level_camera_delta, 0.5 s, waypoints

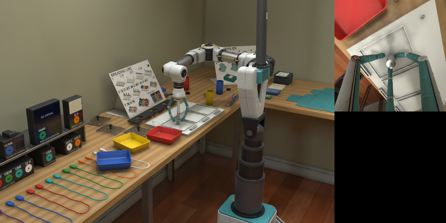R 65 902 2227, 0 100 1, 1 -1 100, 38, tips 0 -24 200, 22 13 199, -23 13 199. Base. Camera 1794, 0 35 93, 100 0 0

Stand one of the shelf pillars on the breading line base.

R499500499499500500471t500512497i485492496m516491496 B500500500
